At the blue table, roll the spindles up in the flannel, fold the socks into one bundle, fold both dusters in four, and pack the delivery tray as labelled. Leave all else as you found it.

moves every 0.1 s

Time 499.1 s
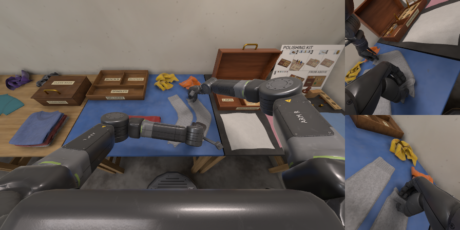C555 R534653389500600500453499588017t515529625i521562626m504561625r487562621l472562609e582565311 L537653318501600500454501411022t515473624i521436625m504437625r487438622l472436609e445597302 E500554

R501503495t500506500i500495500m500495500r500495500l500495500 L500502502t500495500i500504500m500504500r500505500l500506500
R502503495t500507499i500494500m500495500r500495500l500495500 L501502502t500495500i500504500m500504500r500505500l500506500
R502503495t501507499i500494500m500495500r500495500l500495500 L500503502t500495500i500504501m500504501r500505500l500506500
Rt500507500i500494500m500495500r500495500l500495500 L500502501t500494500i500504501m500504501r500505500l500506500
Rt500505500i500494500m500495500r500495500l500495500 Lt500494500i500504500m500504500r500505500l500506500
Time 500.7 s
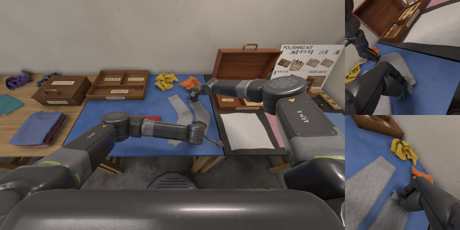C555 R535652388499600500453499588000t515538625i520552626m504550625r487548622l472549609e583564310 L537652319501600500454501411000t514462625i518448626m504449626r487453622l473451610e446597302 E500554

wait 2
R500500498 L498499499
R500496498 L498496499
R499492498500500499500 L498491500
R498487498500500499500 L499487499500501500500
R498484498 L499485499
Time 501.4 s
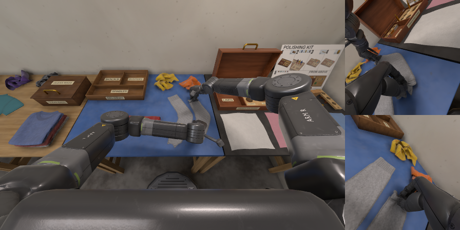C555 R535650387500600500453500588000t515538625i520552626m504551625r487548622l472549609e584562310 L537649319500600500453500412000t514462625i518448626m504449626r487453622l473451610e445596302 E500554

R498482499 L498484499
R496480499 L496480499
R494477499 L494477500
R492476499e500484501 L492476500500500501500e495487507
R490475499e498483502 L491476499e494486507
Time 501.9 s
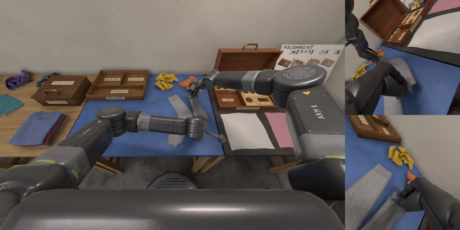C555 R533641387500600500453500588000t515538625i520552626m504551625r487548622l472549609e586555310 L535640319500600500453500412000t514462625i518448626m504449626r487453622l473451610e444591305 E500554

R488477499 L489477499e491488506
R486480498 L487480499e489491505
R484483499 L484484499
R483488499 L483488499
R481494499 L482493499
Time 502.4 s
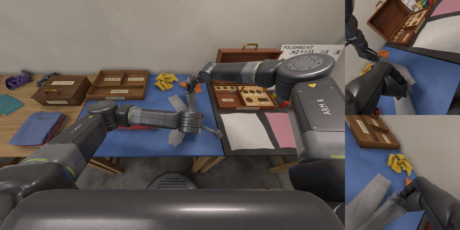C555 R526630387500600500453500588000t515538625i520552626m504551625r487548622l472549609e583549311 L528630319499600500453500412000t514462625i518448626m504449626r487453622l473451610e437587307 E500554

R480499498 L481498499
R479503498 L478503500
R479505499 L479506499
R487504499 L487504499
R495500499 L495501499
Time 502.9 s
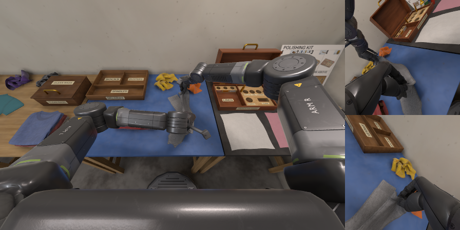C555 R517632387501600500453501588000t515539625i520552626m504551625r487548622l472549609e577551313 L519631319499600500453500412000t514462625i518448626m504449626r487453622l473451610e428587305 E500554

hold
hold
R500499499
hold
hold
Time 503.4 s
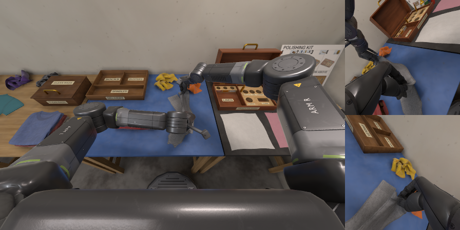C555 R517632387501600500453500588000t515539625i520552626m504551625r487548622l472549609e576551313 L519631319499600500453499412000t514462625i518448626m504449626r487453622l473451610e428587305 E500554

R499500499
hold
hold
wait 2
R492504498e492502502 L492505499
R485509499e484505504 L484512499500500499500
